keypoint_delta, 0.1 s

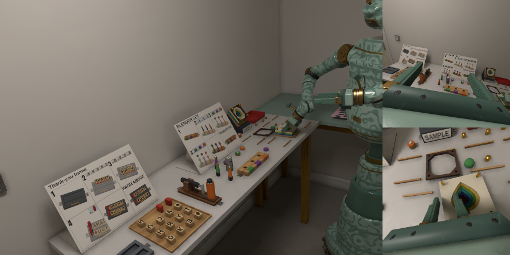R 497 788 1789, -51 77 38, 58 -1 81, 33. L 470 403 1180, -88 7 47, 47 11 88, 110. Base. Camera 837, -5 37 93, 99 12 0

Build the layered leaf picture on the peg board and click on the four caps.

R500491501501501499501501499 L500500500 B500500500
